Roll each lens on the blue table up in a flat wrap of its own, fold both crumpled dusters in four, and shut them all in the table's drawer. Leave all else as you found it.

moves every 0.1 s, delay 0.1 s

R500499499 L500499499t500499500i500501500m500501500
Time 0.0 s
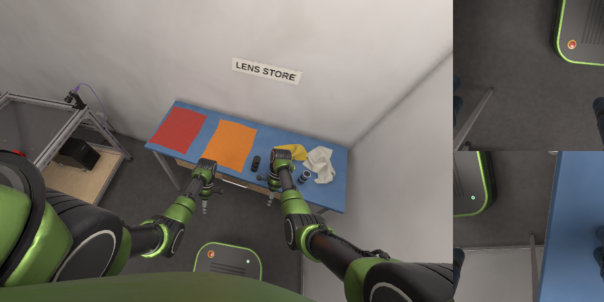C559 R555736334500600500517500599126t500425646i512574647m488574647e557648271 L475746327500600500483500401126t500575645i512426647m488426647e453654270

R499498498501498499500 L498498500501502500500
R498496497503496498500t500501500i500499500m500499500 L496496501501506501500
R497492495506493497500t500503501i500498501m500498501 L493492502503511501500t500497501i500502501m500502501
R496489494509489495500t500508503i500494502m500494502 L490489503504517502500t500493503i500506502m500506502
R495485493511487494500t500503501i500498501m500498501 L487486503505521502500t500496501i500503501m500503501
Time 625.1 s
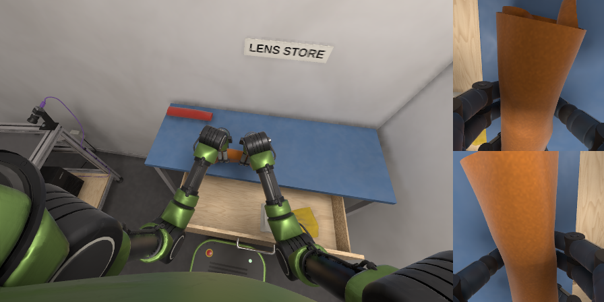C559 R519687354485599503479500402033t500475645i512524646m488527647e550653256 L499687357516599498514500599032t500525645i512476646m488474647e453654267

R483503460 L483503459
R484504459 L484503460
R484505459 L484504460
R484506460 L484506460
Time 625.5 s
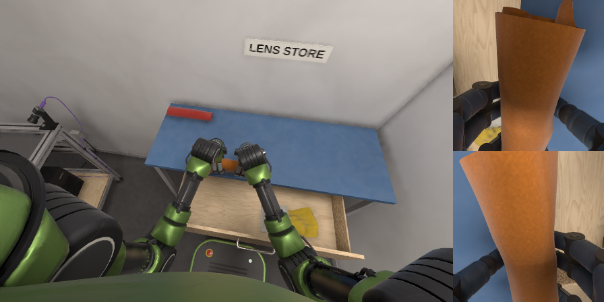C559 R514688342485599503479500402033t500475645i512524646m488527647e552654247 L494688345515599498514500599032t500525645i512476646m488474647e448655255

R484508460 L484508460t500496499
R485510461 L485511461
R486515463 L486514462
R488521467 L488521467
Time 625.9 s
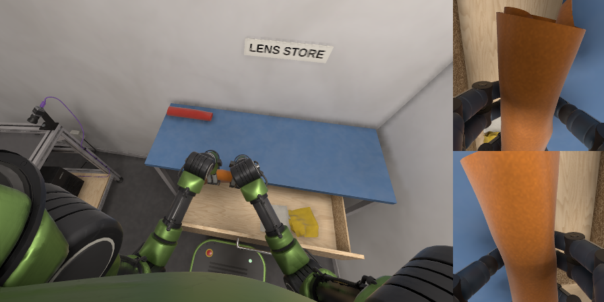C559 R509691330485599503479500402033t500475645i512524646m488527647e555655239 L489690333515599498514500599033t500525645i512476646m488474647e442654243

R490528473 L490528472
R492534479 L492534479
R494538483 L494538483t500495499
R496540488 L496540488
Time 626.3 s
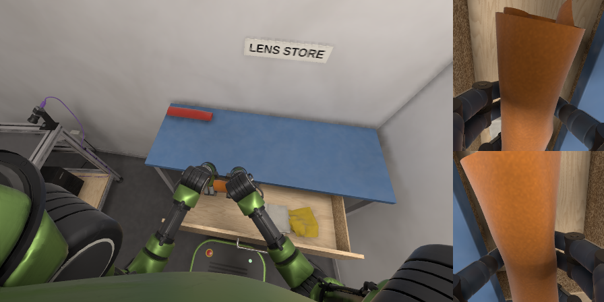C559 R506699322485599503479500402033t500475645i512524646m488527647e559655233 L486699325515599497514500599033t500525645i512476646m488474647e436652233

R498542491 L497541491
R499542495501500501500 L499541495501500500500
R500542498502501500500 L499542497502500500500
R500542500503501500500 L500542500
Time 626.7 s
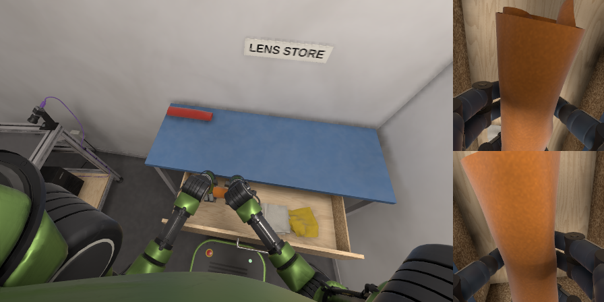C559 R505712320485599503479500402033t500475645i512524646m488527647e560655231 L485712323515599497514500599033t500525645i512476646m488474647e435651230

R500542502503501500500 L500542501503499499500
R501542505504500500500 L501542504504499499500
R501541507504500500500 L501541507504499499500
R502540511504501499500 L502540511504500499500
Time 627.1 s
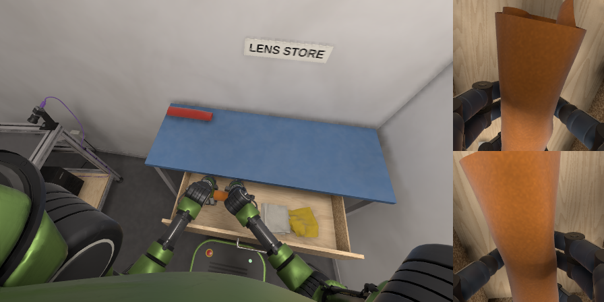C559 R505726321485599506479503402033t500475645i512524646m488527647e560655231 L485725324516599500513497599033t500525645i512476646m488474647e435651231

R503537514504501499500 L503537514504500499500
R503530514504501499500 L503531513504500499500t500496499
R502522511 L502522511
R501513506 L501513506502499500500i500502500
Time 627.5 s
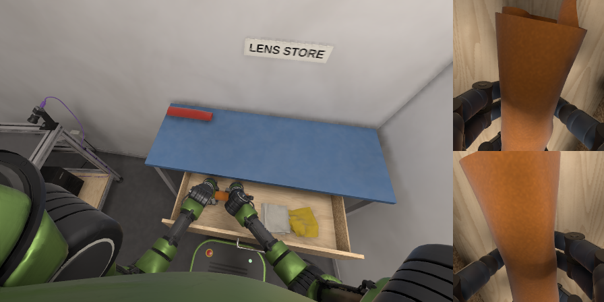C559 R506738325486599510478507403033t500475645i512524646m488527647e557655235 L486738328517598504513493599032t500525645i512476646m488474647e438653236

hold
hold
Rt500509498
hold
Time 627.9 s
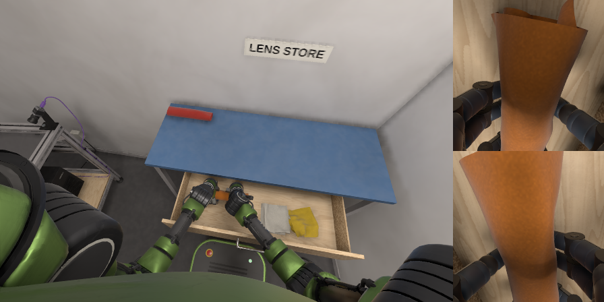C559 R506740326486598511478508403033t500475645i512524646m488527647e556655236 L486739329517598505513492599032t500525645i512476646m488474647e438653237

R500499500 Lm500504499
Ri500493498
hold
R500500500m500491498 L501500500
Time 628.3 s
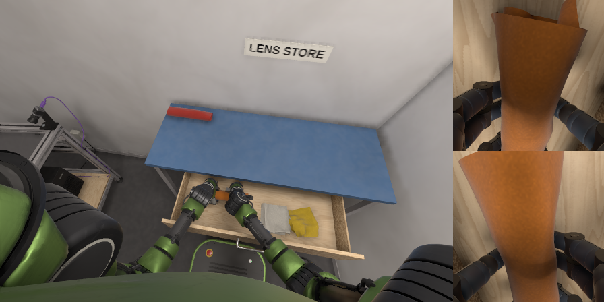C559 R506740326486598511478508403033t500475645i512524646m488527647e556655236 L486739329517598505513492599033t500525645i512476646m488474647e438653237

R500500501 Lt500497500
Rt500509498
hold
Li500501500
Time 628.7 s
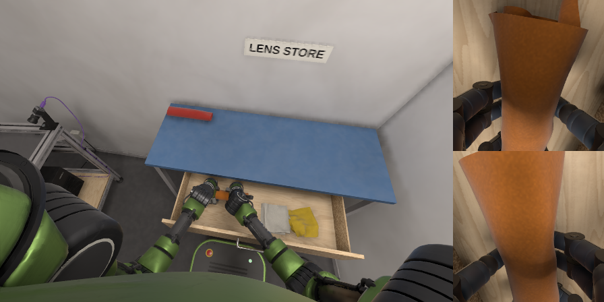C559 R506740326486598511478508403033t500475645i512524646m488527647e556655237 L486739330517598505513492599033t500526646i512476647m488474647e439653238

Lt500497499m500503499
Ri500494499
Rt500508498
R500500500 L500500499t500498500
R500502500 L500502499
R500504499 L500504499t500497499
R500507499499500501500m500492498 L500507499499500500500
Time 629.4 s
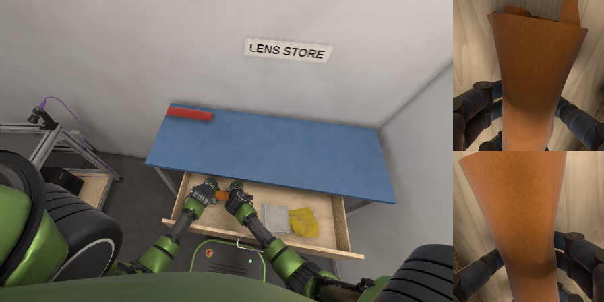C559 R506740327486598511478508403033t500475645i512524646m488527647e556655237 L486740330517598506513492599034t500526646i512477647m488474647e439653238

R500508498 L500509499t500497499
R500509498498500501500 L500510498498501501500
R500510497498500500500 L500510497498501501500t500496499m500504499
R500510496497500500500 L500509496498501501500t500495499i500502499
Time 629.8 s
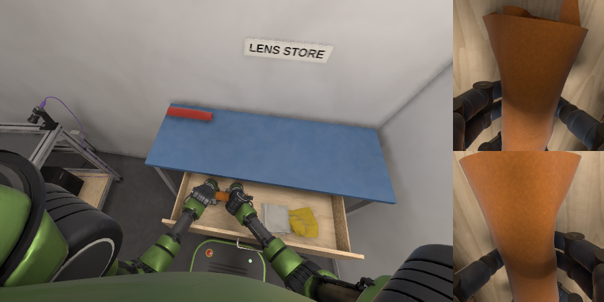C559 R506743326486599509478506403033t500475645i512524646m488527647e555655238 L486743329516599503513494599033t500526646i512476647m488474647e440654239

R499509495 L499509495498500500500
R499509494497500501500t500507498 L499509494497500500500
R499508493497500501500 L499508493497500500500
R499507492497500501500 L499507492497501501500
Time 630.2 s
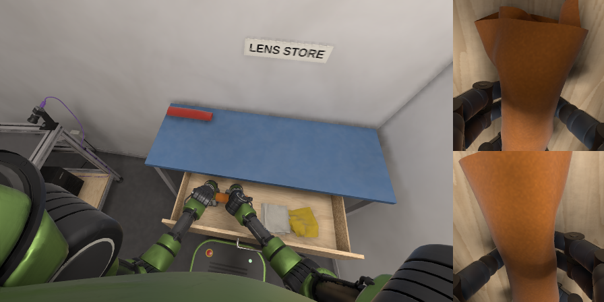C559 R506746325485599507478504402033t500475645i512524646m488527647e554655239 L486746328516599501513497599033t500525645i512477646m488474647e440654240

R499506492497500501500 L499505491497501501500
R499504493t500508498 L499504492
R499502495498500500500
L499501496499500500500
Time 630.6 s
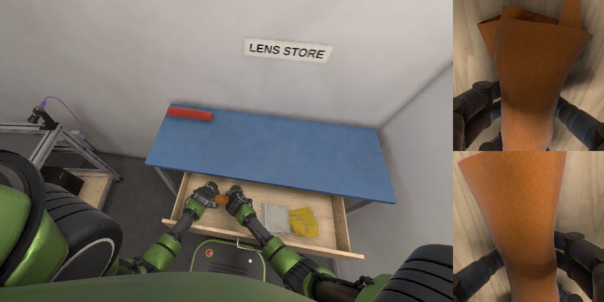C559 R506748323484599504479500402033t500475645i512524646m488527647e554655239 L486748326515599498514500599033t500525645i512476646m488474647e440654240

R500500498 Lm500505499
hold
Lt500495499
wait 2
R500500499t500507498 L500500499m500504499
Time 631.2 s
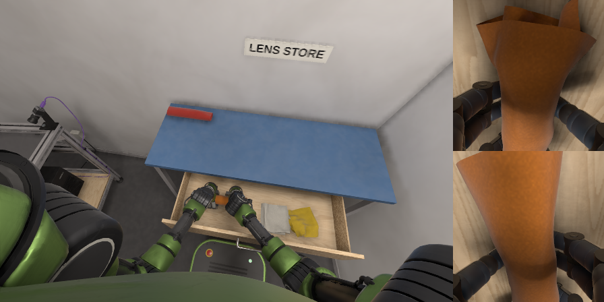C559 R505748322485599503479499402033t500475645i512524646m488527647e554655239 L485748325515599497514501599032t500525645i512476646m488475647e440654240

R500501499t500504499i500498499m500495499 L500501499t500498499i500501500m500502499
Rt500499500i500502500m500499499 Lt500502500i500497500m500499500
Rt500496500i500504500m500501499 Lt500504500i500496500m500498500
Ri500504500 Li500496500m500497500
Rt500496501 Lt500503500
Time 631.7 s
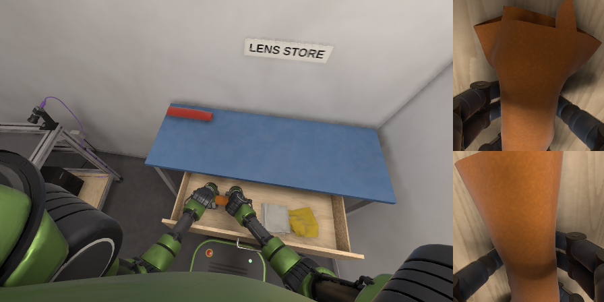C559 R505749322485599503479499402037t500472645i512526646m488528646e554655239 L485749325515599497514501599038t500528646i512474646m488473647e440654240

R500500499500499500500t500498500 Lt500501500m500499500
Rt500497500i500502500m500501500 Lt500502500i500498500m500498500
Rt500499500i500502500 Li500498500
Rt500497500i500504500m500504500 Lt500504500i500496500m500496500
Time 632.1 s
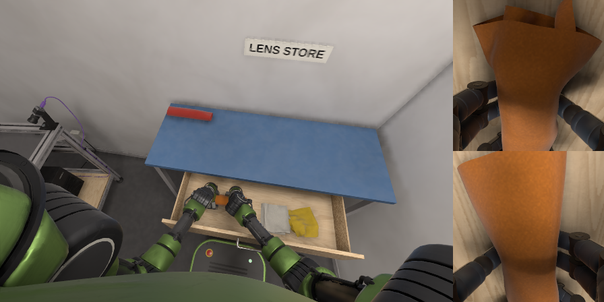C559 R505749322485599503479499402043t500469645i512529646m488529646e554655240 L485748325515599497514501599042t500530646i512472646m488471647e440654240

Lt500503500
hold
hold
Rt500497500i500503500m500503500 Lt500503500i500497500m500497500
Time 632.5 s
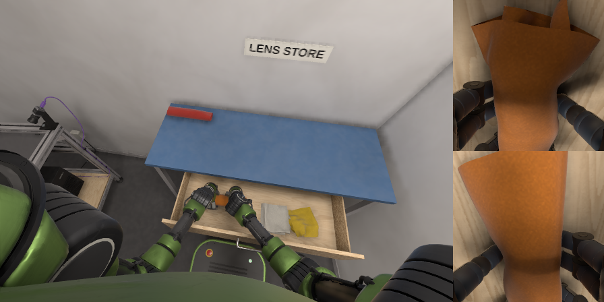C559 R505749322485599503479499402048t500467645i512532646m488532646e554655240 L485748325515599497514501599048t500533646i512468646m488468647e440654240

Li500497500
hold
hold
Rt500497500i500504500m500503500 Lt500503500i500496500m500496500
Rt500497500 Lt500503500
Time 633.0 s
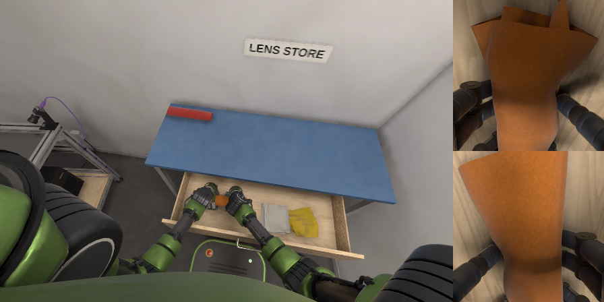C559 R505749322485599503479499402053t500464645i512534646m488535646e554655240 L485748325515599497514501599053t500536646i512466646m488465647e440654240

hold
hold
Rt500496500i500504500m500504500 Lt500504500i500496500m500497500
Lm500497500
hold
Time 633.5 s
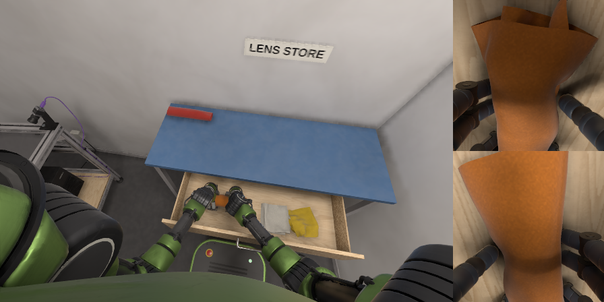C559 R505749322485599503479499402062t500460645i512539646m488539646e554655240 L485748325515599497514501599062t500540646i512461646m488461647e440654240

Ri500501500
R500499500t500498500i500502500m500503500 Lt500502500i500498500m500497500
Rt500498500 Lt500502500
R500498500i500502500
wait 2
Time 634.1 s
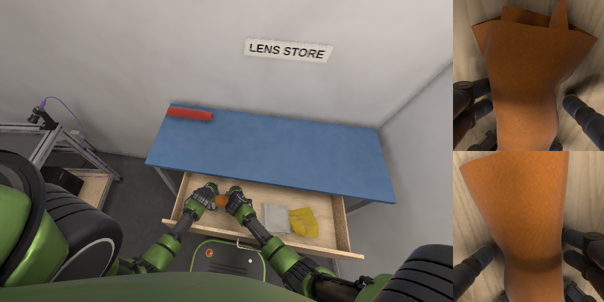C559 R505749322485599503479499402069t500457645i512542646m488543646e554655240 L485748325515599497514501599069t500544645i512458646m488457647e440654240

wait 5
R501500498
hold
hold
hold
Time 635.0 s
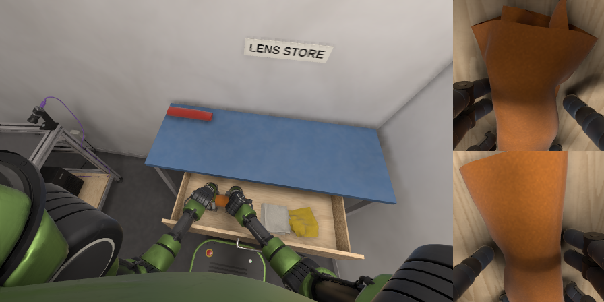C559 R506749322485599503479499402069t500456645i512543646m488543646e554655239 L485748325515599497514501599069t500544645i512458646m488457647e440654240

R499495496t500499500i500501500m500501500 L500494497t500501500i500498500m500499500
R499489493 L500488494
R499480491 L499480491
R499473491 L499473490
R498467492 L499467491
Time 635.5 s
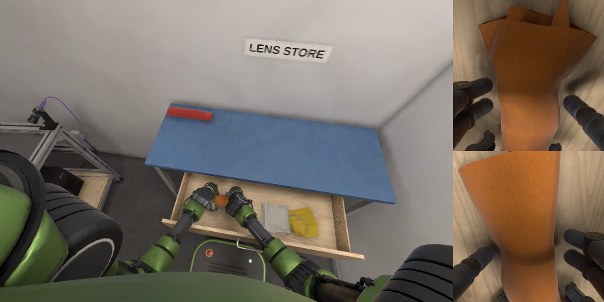C559 R505746321485599503479499402070t500456645i512543646m488543646e555655237 L485746324515599497514501599071t500544645i512456646m488457647e439653238

R499465492 L499465492
R499464494 L499464494
R500464493 L499464494
R501464494 L499464495
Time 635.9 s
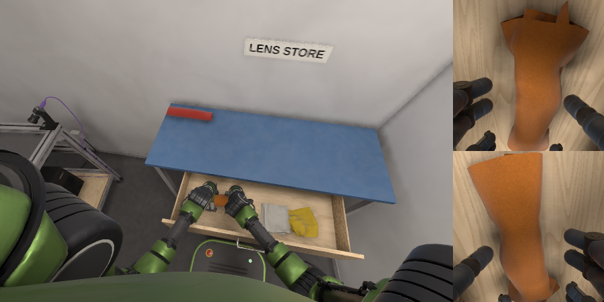C559 R505736319485599503479500402070t500456645i512543646m488543646e558655233 L485736322515599498514500599071t500544645i512456646m488457647e436652234

R502464494 L499464494i500501500
R503464494 L498464495
R504464494 L498464495
R505465494 L498464496
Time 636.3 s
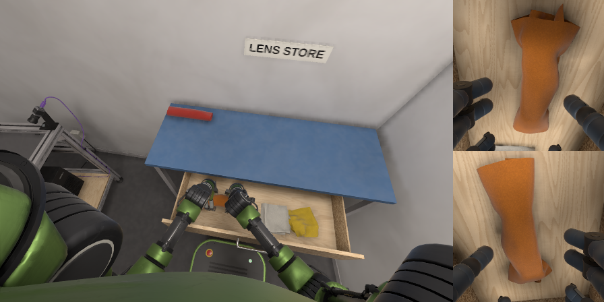C559 R505725317485599503479500402070t500456645i512543646m488543646e561655230 L484725320515599498514500599071t500544645i512457646m488457647e434651230

R506466494m500500501 L498465496
R505471496 L499471497
R504477497m500499500 L499478497
L499487498
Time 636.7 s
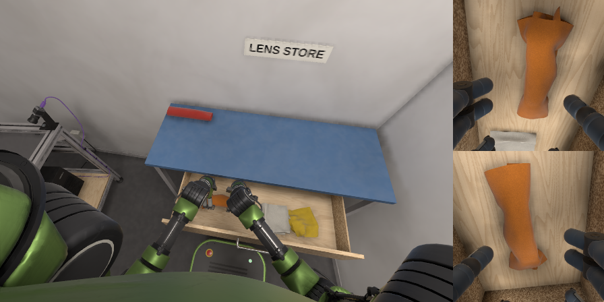C559 R507714315485599503479500402070t500456645i512543646m488544647e563654227 L484713319516599498514500599070t500544645i512457646m488457647e433650227

hold
R501497499 L500497500
hold
hold
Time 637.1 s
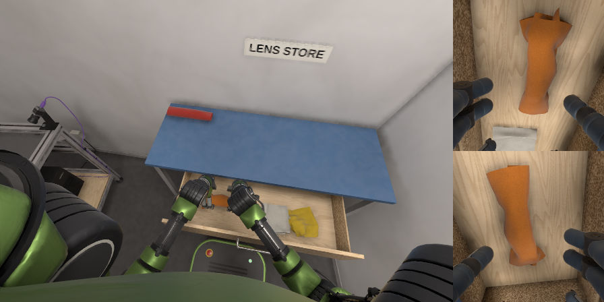C559 R508711315485599503479499402070t500456645i512543646m488543646e563654227 L484711319515599497514500599070t500544645i512457646m488457647e432650227

hold
R501490500 L501490500
R502479501t500501500i500499500m500499500 L502479500t500499500i500501500m500501500
R505463503m500499500 L504463503
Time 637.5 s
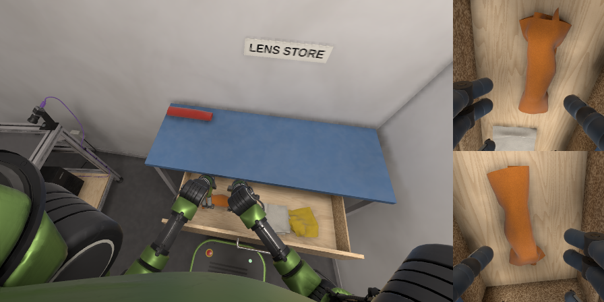C559 R508710315485599503480499402070t500456645i512543646m488543646e563654226 L484710319515599497514500599070t500544645i512457646m488457647e433650227

R508451506 L506451506
R512443511501501500500 L509443512t500499500m500501500
R515441516502501500500 L512441517501500500500
R518445524503501499500 L515444525502500500500
